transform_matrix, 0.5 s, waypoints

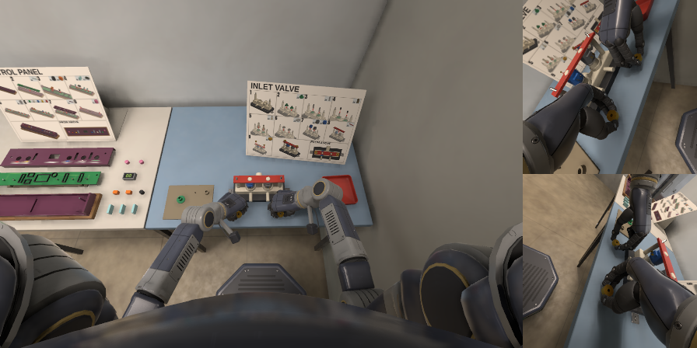R 353 -71 24, 0 1 -100, 16 99 1, 16, tips 14 30 124, 25 60 126, 6 62 125, -10 43 56, -22 42 51. L 351 85 26, 0 0 -100, -78 63 0, 15, tips 15 -32 124, 24 -63 125, 6 -62 125, -10 -43 56, -22 -42 51. Base. Head 0 62. Camera 96 0 818, 47 0 -88, 0 -100 0
right matrix: -0.987 0.163 -0.001 0.353 0.163 0.987 0.005 -0.071 0.002 0.005 -1.000 0.024; gripper: 0.016; thumb: 0.014 0.030 0.124; index: 0.025 0.060 0.126; middle: 0.006 0.062 0.125; ring: -0.010 0.043 0.056; little: -0.022 0.042 0.051
left matrix: -0.628 -0.778 -0.003 0.351 -0.778 0.628 0.000 0.085 0.002 0.003 -1.000 0.026; gripper: 0.015; thumb: 0.015 -0.032 0.124; index: 0.024 -0.063 0.125; middle: 0.006 -0.062 0.125; ring: -0.010 -0.043 0.056; little: -0.022 -0.042 0.051
base: 0.000 0.000 0.000
head: 0.000 1.081

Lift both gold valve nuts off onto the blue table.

right matrix: -0.987 0.163 -0.001 0.352 0.163 0.987 0.006 -0.071 0.001 0.005 -1.000 0.017; gripper: 0.014; thumb: 0.014 0.029 0.124; index: 0.025 0.061 0.126; middle: 0.006 0.063 0.125
left matrix: -0.628 -0.778 -0.003 0.351 -0.778 0.628 0.000 0.086 0.002 0.003 -1.000 0.017; gripper: 0.003; thumb: 0.015 -0.031 0.124; index: 0.024 -0.064 0.125; middle: 0.006 -0.063 0.125; ring: -0.011 -0.043 0.056
head: -0.003 1.080
